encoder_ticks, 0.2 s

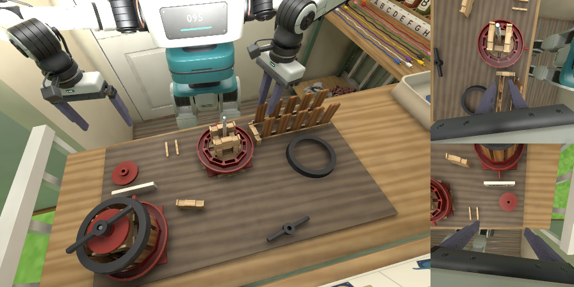R joints 119 64 -103 112 -73 97 -132, 399 -301 219, 0 0 -100, 0 -100 0, 128. L joints 132 51 -118 121 -65 78 -5, 378 197 207, 3 -8 -100, -92 -40 0, 34. Torso joints 379. Base. Camera 797 26 664, -54 0 -84, 8 100 -5
3404,2772,871,3328,1214,3151,551,128,3545,2630,701,3423,1305,2933,1992,34,379,0,0,2048

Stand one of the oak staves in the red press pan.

3404,2772,871,3327,1214,3151,551,128,3513,2643,691,3425,1265,2960,1858,34,379,0,0,2048
